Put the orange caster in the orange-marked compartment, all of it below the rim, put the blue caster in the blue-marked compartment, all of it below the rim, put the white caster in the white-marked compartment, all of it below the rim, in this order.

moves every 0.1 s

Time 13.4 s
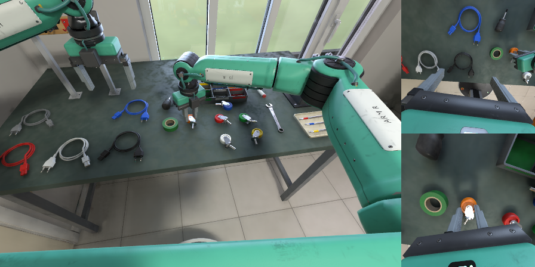C549 R493622374500600500584500554028e578557339 L438574357500600500600500505110e368537299

R501501499501500500486
hold
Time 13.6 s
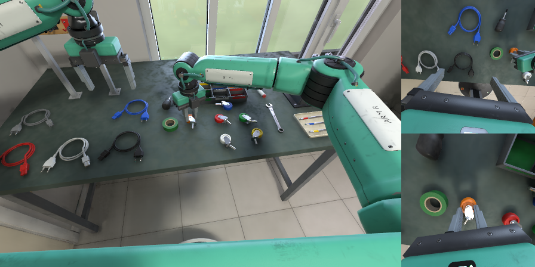C549 R493622374500600500584500554020e578557339 L438574357500600500600500505110e368537299

hold
hold
hold
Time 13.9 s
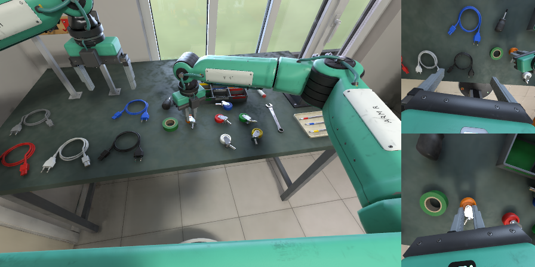C549 R493622374500600500584500554020e578557339 L438574357500600500600500505110e368537299

hold
R501491499
R501480499500501500500
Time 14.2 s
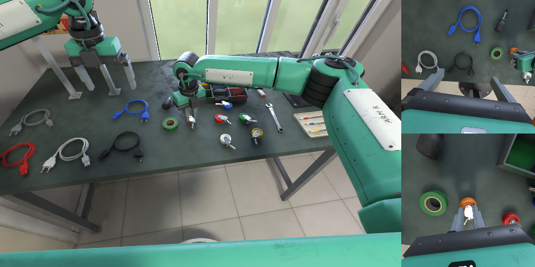C549 R493621374500600500584500554020e578556338 L438574357500600500600500505110e368537299

R502467500500505500500
R503461501500511500500
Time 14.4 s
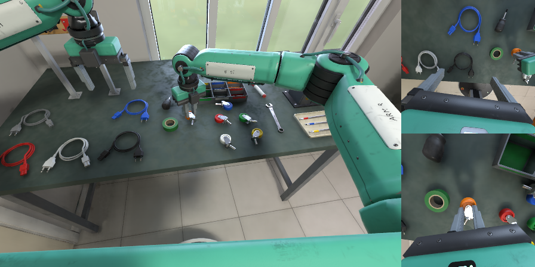C549 R493614374500600500586500552020e579553338 L438574357500600500600500505110e368537299

R509463508500519500500
R516472515500525500500
